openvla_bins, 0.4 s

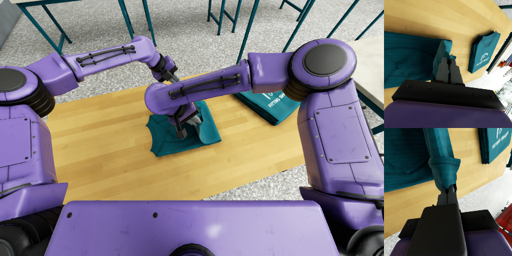R 16 -27 560, 49 26 83, 79 -53 -31, 6. L -65 -212 666, 49 26 83, 79 -53 -30, 8. Base. Head 0 60. Camera 1488, 0 -50 -87

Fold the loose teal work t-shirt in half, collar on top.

151 130 127 129 134 141 20 164 127 128 128 135 141 21 128 128 142 128 128
